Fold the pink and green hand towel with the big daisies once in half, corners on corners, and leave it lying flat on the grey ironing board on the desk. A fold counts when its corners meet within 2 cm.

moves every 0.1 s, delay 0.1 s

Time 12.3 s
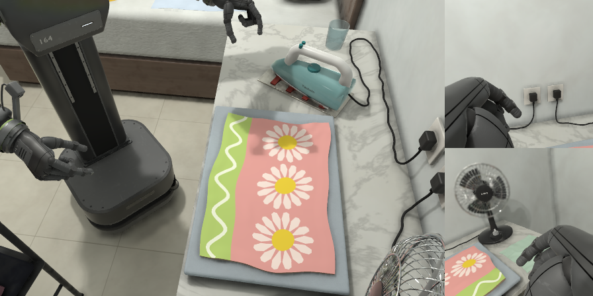C552 R436637347575560528539494408028t513510605i513566605m505536563r491534556l482533550e326645370 L514626431522570432406534505028t513490605i513434605m505464563r492467556l482467550e491581533

R524489483506506500500t501512499i501490499m500500498r500500499l500500499 L496506499508521497500t500488499i500510499m500500498r500500499l500500499e495507517
R524491485505506500500t499500500i500497500m500500499l500500499 L497507499508521497500t500501500i500502500m500500499r500499500l501500500e493500512
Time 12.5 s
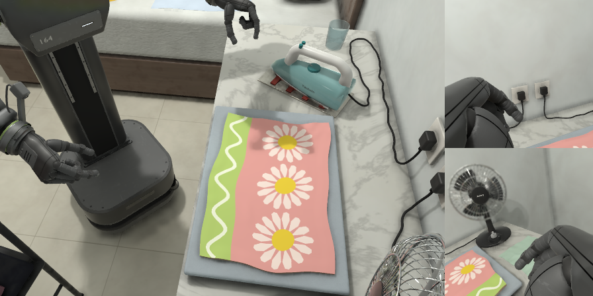C552 R441635344576559528536497407025t513513605i513564605m505536562r491534556l482533550e332645368 L514627430515573433408535518025t513487605i513435605m505464563r492467555l482467550e490582536

R525493486505506501500t500503500i500496500m500500501l501500500 L497507499508521498500t500497500i500504500
R526495487505506501500t500506499i500494499m500500501l501500500 L496507499508521498500t500494499i500506499
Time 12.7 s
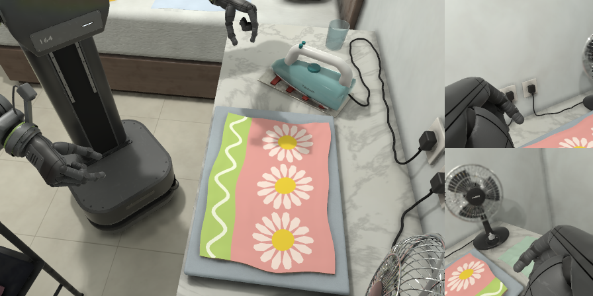C552 R445634341577558527533500406021t513515604i513561605m505536562r491534555l482533550e338644367 L513629430507576436412535531022t513485604i513438605m505464562r492466555l482467550e489582538

R526496488504506501500t502522495i502480494m500500498r500500498l500500499 L496507499508521498500t502478494i502521494m500500498r500500498l500500498
R526497489504506501500t500502500i500499500m500501500r500500501l500500501 L496507499508521498500t500498500i500502500m500500501r500501500l499500500
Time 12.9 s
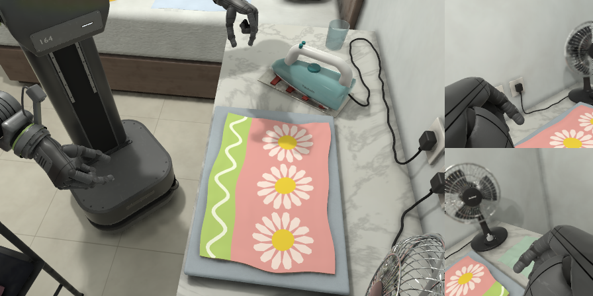C552 R450633339577558526530504405009t513523603i514553604m505536562r492534555l482533549e344644366 L512630430501579439417534544009t513477603i514447604m505464561r492466555l482467550e488580538

R525498491503506502500i499507502m500500501r500500501l500500501 L496507499508521498500i499493502
R526500492503505502500l500500501 L496506498508521497500r500500501l500500501
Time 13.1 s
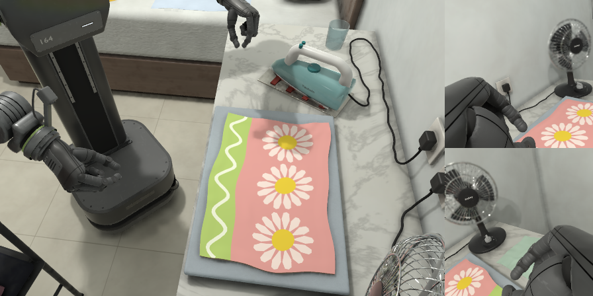C552 R455633337577558525527506404011t513523604i514555604m505537562r492534555l482533550e349643366 L512632429494582443424533556010t513477604i513445605m505464562r492467555l482467550e486577537

R526502493502505503500 L496506498508521497500
R526502493502505503500 L496507498508521498500
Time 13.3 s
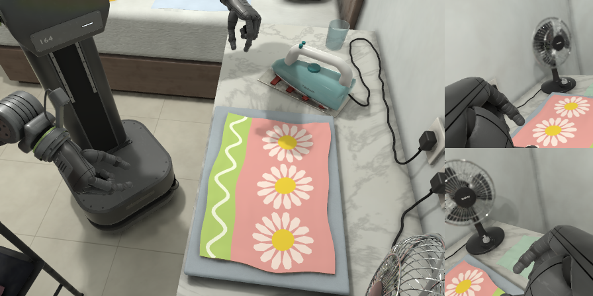C552 R459633336577559524524508403016t513519604i513560605m505536563r492534556l482533550e355641366 L511633429489585448432531566016t513481604i513440606m505464563r492466555l482467550e485573534

R525503494501505503500 L495507498508521498500
R524504495501505503500 L495507497508521498500
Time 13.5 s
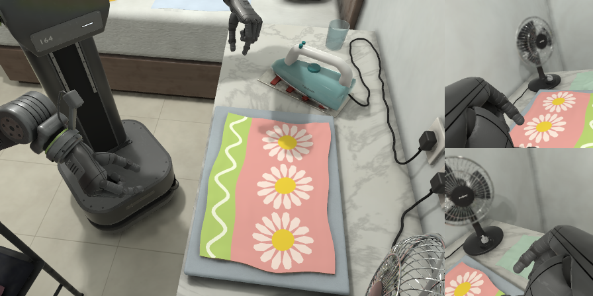C552 R464634335576561522521510403017t513518604i513560606m505536563r492534556l482533550e360640366 L510634429484587454441529576017t513482604i513440606m505464563r492466556l482467550e484569530

R524505495500506503500 L495507497508521498500
R524506496499506503500 L495508497508521498500
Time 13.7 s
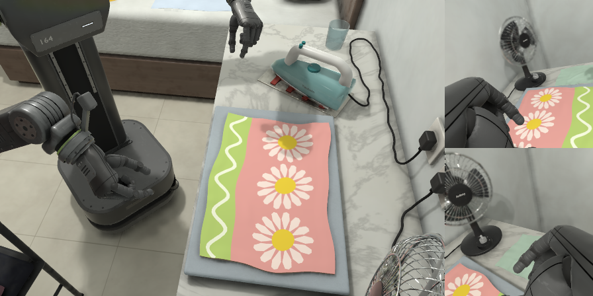C552 R468635334576562520518510402017t513518604i513560606m505536563r492534556l482533550e365639367 L509636428480590461452525584017t513482604i513440606m505464563r492466556l482467550e484565525

R524507497499506503500 L495508497508521498500
R523507497498505503500 L495508497508521497500e505496473
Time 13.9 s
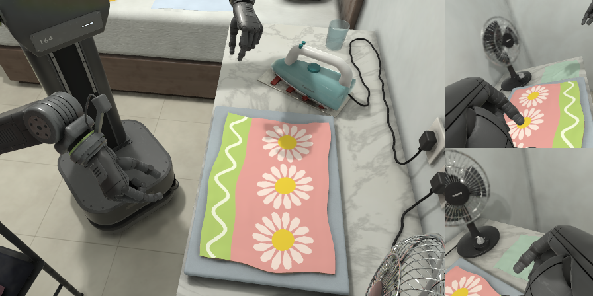C552 R473636333575564517514510402017t513518604i513560606m505536563r492534556l482533550e369638368 L509637428476592468463522590017t513482604i513440606m505464563r492466556l482467550e484564520

R522507497498505503500 L495507497508522497500e508500476
R521508497497506503500 L495507498508521497500e510505479
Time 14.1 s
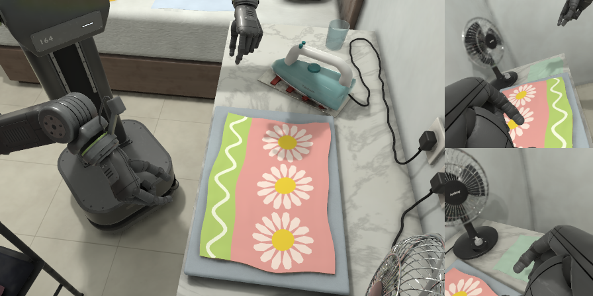C552 R477638332574565515511509401017t513518604i513560606m505536563r492534556l482533550e374636369 L508639428474594476475518595017t513482604i513440606m505464563r492466556l482467550e485563516

R520509498497506503500 L495507498508521498500e510507479
R519509498496506503500 L495508497508521498500e511509480
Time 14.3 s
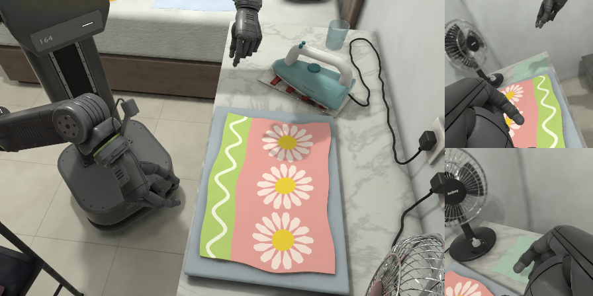C552 R481640331574567511507508401017t513518604i513560606m505536563r492534556l482533550e378635371 L507640428473595484488513598017t513482604i513440606m505464563r492466556l482467550e486564513

R519509498496506503500e522490508 L494508497508521498500e512511479
R517508498495506503500e519487507 L495507497508519497500e511511482
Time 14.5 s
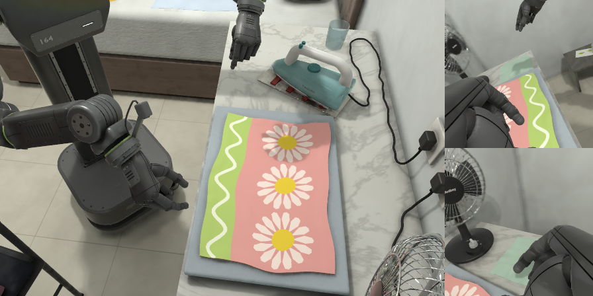C552 R484641331573569507504506400017t513518604i513560606m505536563r492534556l482533550e382634372 L507642427472596492501509600017t513482604i513440606m505464563r492466556l482467550e488566509

R513507498495505502500e516488506 L495506498507517498500e510512485
R509505498496504502500e513490505 L496504498505514498500e509511488
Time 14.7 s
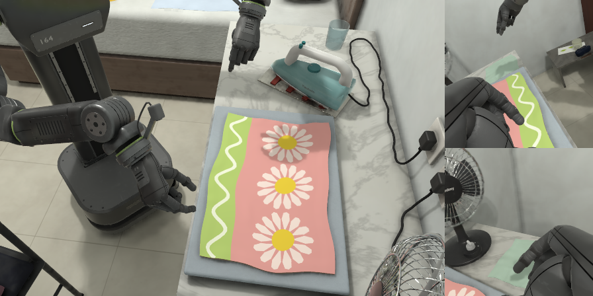C552 R488643330571570502500502400017t513518604i513560606m505536563r492534556l482533550e384632373 L506643427474596501514503599017t513482604i513440606m505464563r492466556l482467550e490567507

R506504498497503501500e510492504 L496503499504511499500e508510491
R504502499e508494503 L497501499502507499500
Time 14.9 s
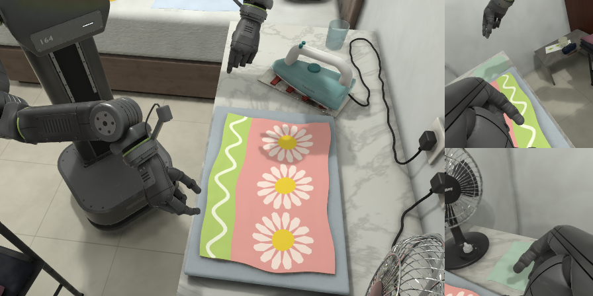C552 R489644330571571500499501400017t513518604i513560606m505536563r492534556l482533550e386630374 L506644427474597504519501598017t513482604i513440606m505464563r492466556l482467550e491569505

R501501500499501500500
L498499500
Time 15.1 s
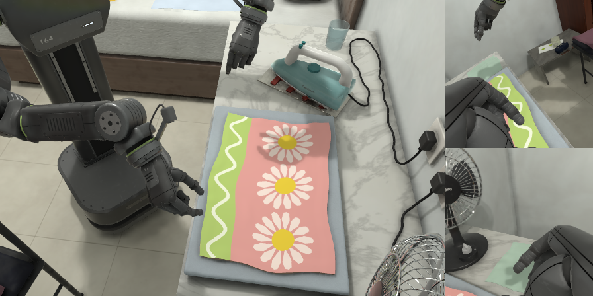C552 R489644329571571499498500400017t513518604i513560606m505536563r492534556l482533550e387630374 L505644427475597505522500598017t513482604i513440606m505464563r492466556l482467550e492570505

hold
hold
hold
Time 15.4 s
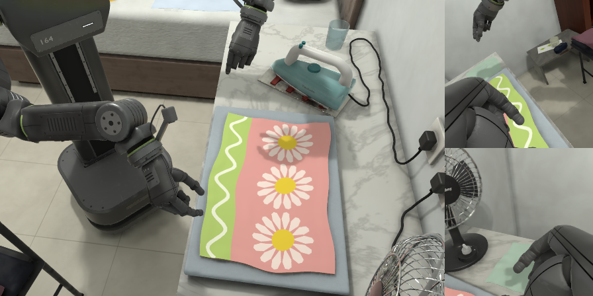C552 R489644329571571498498500400017t513518604i513560606m505536563r492534556l482533550e387630374 L505644427475597505522500598017t513482604i513440606m505464563r492466556l482467550e492570505

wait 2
R497499501
L497499501
hold
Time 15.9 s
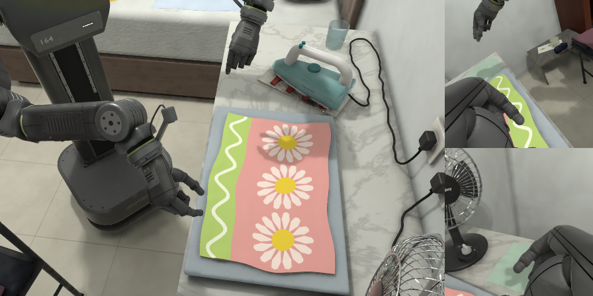C552 R489644330571571498498500400017t513518604i513560606m505536563r492534556l482533550e386630374 L505644427475597505522500598017t513482604i513440606m505464563r492466556l482467550e491570505

hold
hold
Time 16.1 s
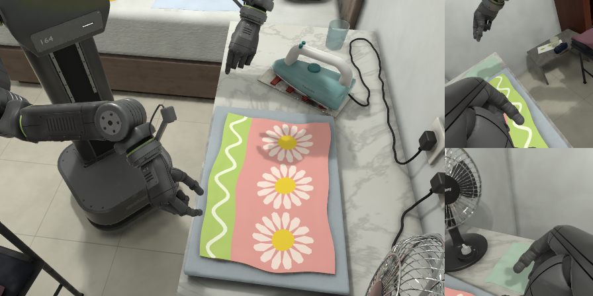C552 R489644330571571498498500400017t513518604i513560606m505536563r492534556l482533550e386630374 L505644427475597505522500598017t513482604i513440606m505464563r492466556l482467550e491570505

L499499500
R498501500 L499500500
R498506500e502506501 L499505500e501507497
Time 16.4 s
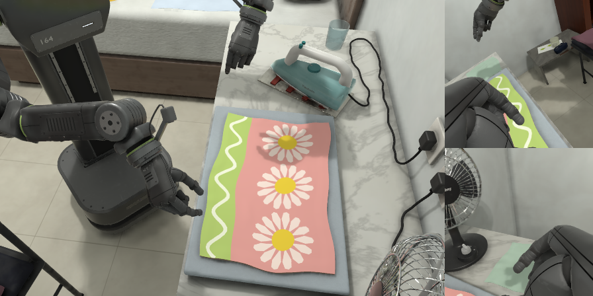C552 R489644330571571498498500400017t513518604i513560606m505536563r492534556l482533550e386630374 L505644427475597505522500598017t513482604i513440606m505464563r492466556l482467550e491570505

R498513500e502513501 L498513500e501515497
R499521501e502521501 L498522500e501523497
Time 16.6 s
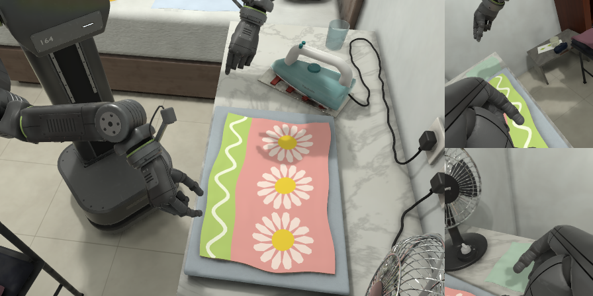C552 R489646329571571498498500400017t513518604i513560606m505536563r492534556l482533550e386632374 L505646427475597505522500598017t513482604i513440606m505464563r492466556l482467550e492572505

R499528501e502526501 L499529500e502528497
R499531501e501529501 L499531500e502529497
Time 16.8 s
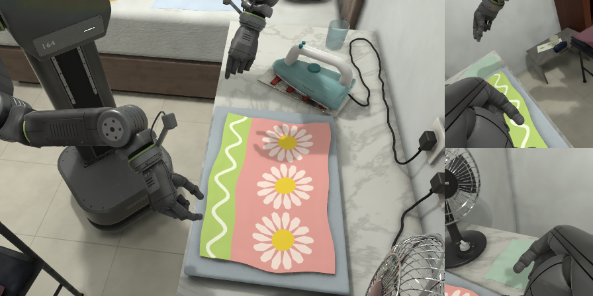C552 R489651330571571498498500400017t513518604i513560606m505536563r492534556l482533550e386636374 L505651427475597505522500598017t513482604i513440606m505464563r492466556l482467550e492576505

R498529500e501528501 L499529501e502529497
R498526500e502527501 L498526501e501527498
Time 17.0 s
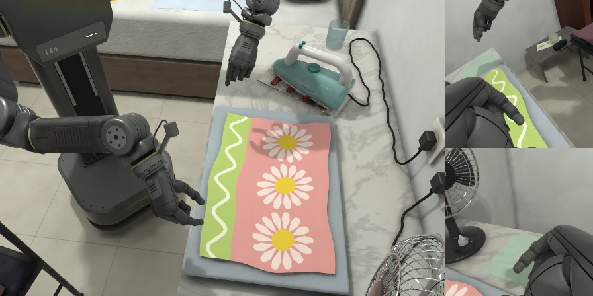C552 R489657330571571498498500400017t513518604i513560606m505536563r492534556l482533550e386641374 L505657427475597505522500598017t513482604i513440606m505464563r492466556l482467550e492581505

R498525500e502525501 L498524501e501527498
R498525501e502525501 L498524500e501527498
